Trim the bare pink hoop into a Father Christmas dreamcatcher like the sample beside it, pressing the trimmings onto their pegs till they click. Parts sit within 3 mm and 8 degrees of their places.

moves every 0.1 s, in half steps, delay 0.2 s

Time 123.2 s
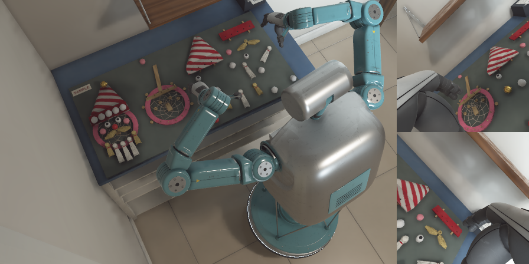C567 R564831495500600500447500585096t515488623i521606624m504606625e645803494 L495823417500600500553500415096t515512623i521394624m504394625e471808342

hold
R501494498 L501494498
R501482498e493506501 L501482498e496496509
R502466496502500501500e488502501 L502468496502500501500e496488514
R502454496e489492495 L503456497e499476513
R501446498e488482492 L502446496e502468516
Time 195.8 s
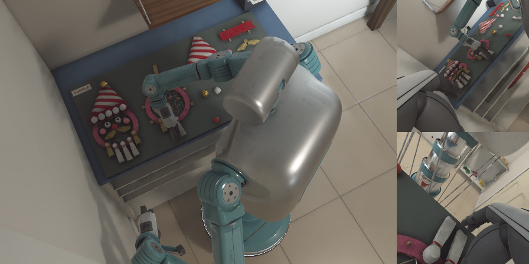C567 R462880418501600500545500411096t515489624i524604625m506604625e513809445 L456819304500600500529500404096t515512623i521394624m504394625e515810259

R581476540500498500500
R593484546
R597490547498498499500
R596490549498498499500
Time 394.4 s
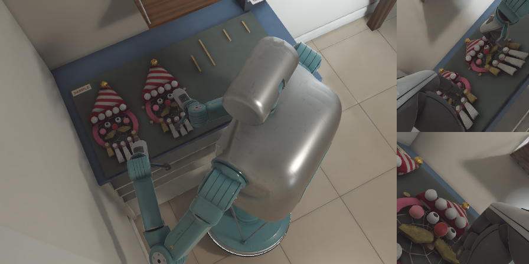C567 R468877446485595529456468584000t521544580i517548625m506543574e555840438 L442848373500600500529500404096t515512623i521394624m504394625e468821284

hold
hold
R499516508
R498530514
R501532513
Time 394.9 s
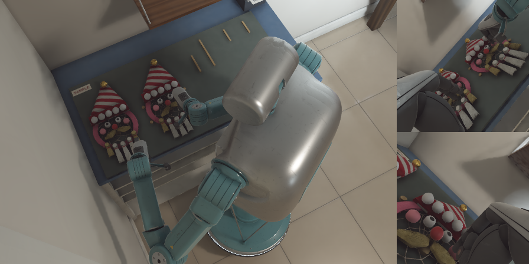C567 R468874446485595529456468584000t521544580i517548625m506543574e555840438 L442848373500600500529500404096t515512623i521394624m504394625e468821284

R500524504e502498505
R501514492e499498502
R500504485
R501500487
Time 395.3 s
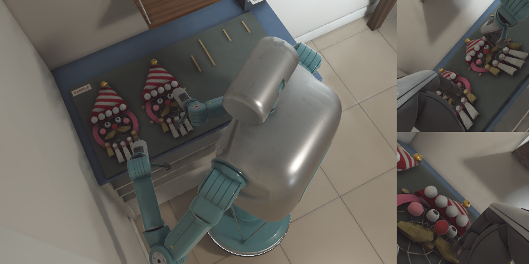C567 R468880448485595529456468584000t521544580i517548625m506543574e556840438 L442848373500600500529500404096t515512623i521394624m504394625e468821284

R501496494
R501486498
R500474500
R500470500
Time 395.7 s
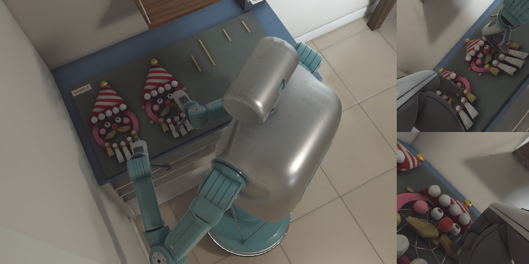C567 R469880446485595529456467584000t521544580i517548625m506543574e555840438 L442849373500600500529500404096t515512623i521394624m504394625e468821284

R500472500
R500484500
hold
hold
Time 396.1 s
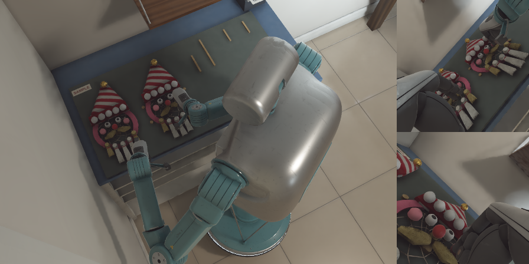C567 R469875445485595529456468584000t521544580i517548625m506543574e555840438 L442848373500600500529500404096t515512623i521394624m504394625e468821284

R497496497499490502500
R494492493499478502500
R491496490500464500500
R487500485500450500500
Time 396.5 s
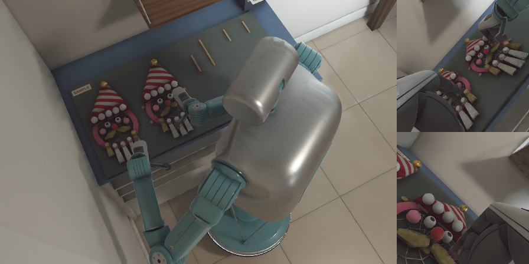C567 R468874445484595528454468583000t521544580i517548625m506543574e556840439 L442849373500600500529500404096t515512623i521394624m504394625e468821284

R483502484502442501500e528484565
R484502482500438500500e523476571
R484504482500438500500e519472570
R482504481497436501500e513466569
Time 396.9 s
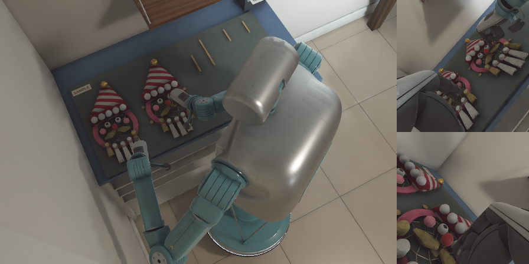C567 R465873442476594522430467563000t521544580i517548625m506543574e561838448 L442849373500600500529500404096t515512623i521394624m504394625e468821284

R482504481497436501500e504462570
R481504483497436501500e494456567
R483508484500436500500e482450564
R484510486500440500500e470444559
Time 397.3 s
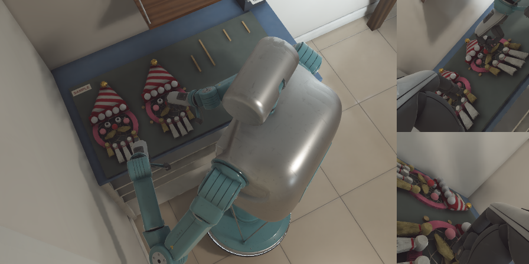C567 R461874437468594509409467526000t521544580i517548625m506543574e563831462 L442849373500600500529500404096t515512623i521394624m504394625e468821284

R485514489498452499500
R488516492498464499500
R493524495498480499500
R495528496
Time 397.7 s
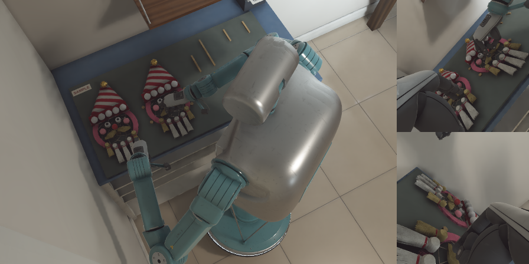C567 R458876434467594496406467487000t521544580i517548625m506543574e558821474 L442848373500600500529500404096t515512623i521394624m504394625e468821284

R495522498
R491512500
R488504503
R486502502
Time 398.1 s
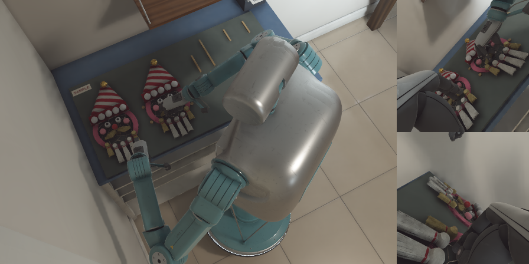C567 R457881433468595492408467479000t521544580i517548625m506543574e555820474 L442849373500600500529500404096t515512623i521394624m504394625e468821284

R486500502
R486500502
hold
hold
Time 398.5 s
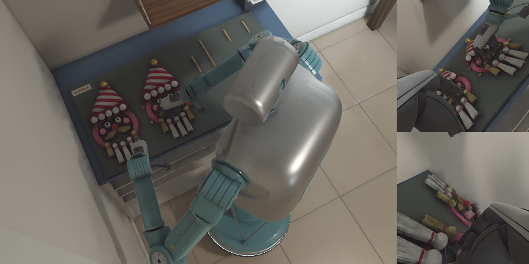C567 R454882433468595492408467479000t521544580i517548625m506543574e552820473 L442848373500600500529500404096t515512623i521394624m504394625e468821284

R504494500
R507486499
R507474499
R505464498
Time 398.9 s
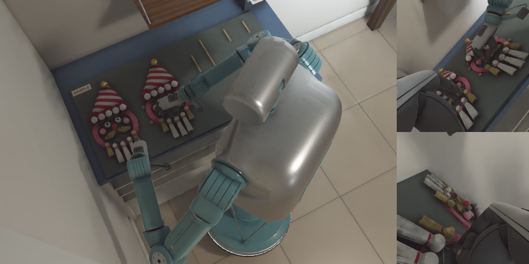C567 R453881433468595492408467479000t521544580i517548625m506543574e552819474 L442848373500600500529500404096t515512623i521394624m504394625e468821284

R503466499
R502474501
R500486500
hold
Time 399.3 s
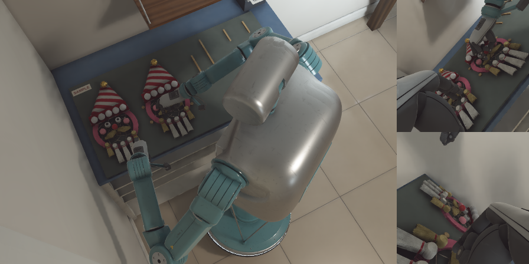C567 R455875433468595492408467479000t521544580i517548625m506543574e553817476 L442848373500600500529500404096t515512623i521394624m504394625e468821284

hold
hold
R496498494500502500500
R493498486500508500500
R489502475500512500500
